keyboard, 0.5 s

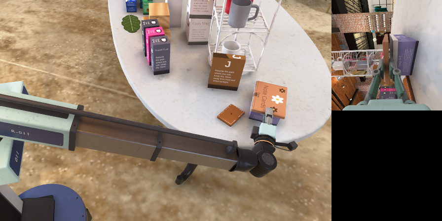R 390 756 667, 33 0 94, 0 100 0, 11. Base. Camera 834, 1 74 67, 100 -1 0

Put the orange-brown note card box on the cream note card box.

> a2 f8 z19
